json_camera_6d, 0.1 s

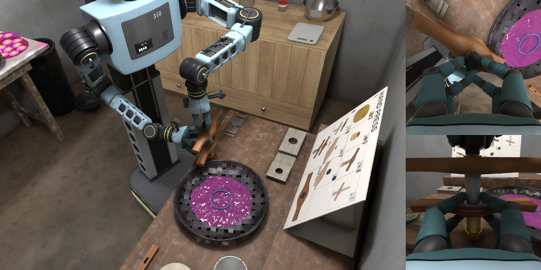R 17 25 1164, 94 18 -28, -32 71 -63, 16, tips 19 -17 130, 19 15 129, -19 20 130, -19 -20 130. L -4 -37 1091, 10 69 72, 17 70 -69, 23, tips 18 19 130, 19 -21 131, -19 -6 127, -19 4 127. Base. Camera 1745, -8 -69 -72
{"right": {"position": [0.017, 0.025, 1.164], "rotation": [-0.085, -0.685, -0.724, -0.319, 0.707, -0.631], "gripper": 0.016, "thumb": [0.019, -0.017, 0.130], "index": [0.019, 0.015, 0.129], "middle": [-0.019, 0.020, 0.130], "ring": [-0.019, -0.020, 0.130]}, "left": {"position": [-0.004, -0.037, 1.091], "rotation": [0.980, -0.192, 0.050, 0.172, 0.702, -0.691], "gripper": 0.023, "thumb": [0.018, 0.019, 0.130], "index": [0.019, -0.021, 0.131], "middle": [-0.019, -0.006, 0.127], "ring": [-0.019, 0.004, 0.127]}, "base": [0.000, 0.000, 0.000]}

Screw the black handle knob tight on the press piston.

{"right": {"position": [0.018, 0.025, 1.164], "rotation": [-0.083, -0.688, -0.721, -0.318, 0.703, -0.635], "gripper": 0.001, "thumb": [0.019, 0.013, 0.113], "index": [0.019, -0.029, 0.094], "middle": [-0.019, -0.029, 0.084], "ring": [-0.018, 0.030, 0.083]}, "left": {"position": [-0.004, -0.044, 1.097], "rotation": [0.934, 0.187, -0.305, -0.345, 0.698, -0.628], "gripper": 0.008, "thumb": [0.018, -0.003, 0.121], "index": [0.020, 0.013, 0.113], "middle": [-0.019, 0.014, 0.114], "ring": [-0.019, -0.016, 0.114]}, "base": [0.000, 0.000, 0.000]}
